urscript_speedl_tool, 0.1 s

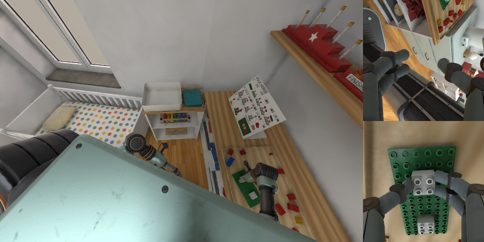R 391 830 105, 1 100 1, 93 -2 36, 25, tips 0 -21 144, 12 21 146, -12 21 146. L -31 596 97, 63 68 -37, 62 -73 -30, 39, tips 0 29 146, 12 -28 147, -12 -28 147. Base. Camera 868, 0 84 54, 100 0 0

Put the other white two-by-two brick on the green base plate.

speedl(in_tool([-0.001, 0.000, 0.023, 0.00, 0.00, 0.00]), a=5) # right
rq_move(233) # right
set_thumb([0.000, 0.000, 0.000]) # right
set_index([0.000, 0.000, 0.000]) # right
set_middle([0.000, 0.000, 0.000]) # right
speedl(in_tool([0.000, 0.000, 0.000, 0.00, 0.00, 0.00]), a=5) # left
rq_move(176) # left
set_thumb([0.000, 0.000, 0.000]) # left
set_index([0.000, 0.000, 0.000]) # left
set_middle([0.000, 0.000, 0.000]) # left
set_base([0.000, 0.000, 0.00])
